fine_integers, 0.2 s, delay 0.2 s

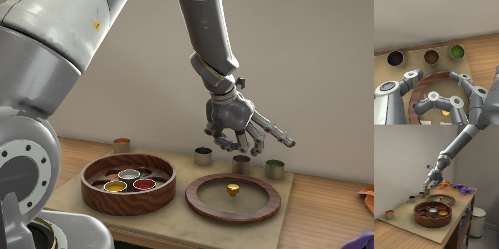R 721 -246 113, 46 -24 -86, -41 -91 3, 61, tips 0 -43 176, 30 126 155, 0 41 178, -30 -25 119. Base. Camera -248 -234 498, 94 12 -33, 14 -99 3
72113,-24627,11273,28350,-5931,7750,6062,0,-4311,17603,3034,12630,15533,0,4081,17817,-3034,-2534,11923,0,0,0

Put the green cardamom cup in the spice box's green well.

75434,-31982,10373,27518,-7543,7743,6052,0,-4353,17598,3034,12601,15572,0,4046,17812,-3034,-2535,11919,-16,-1,2
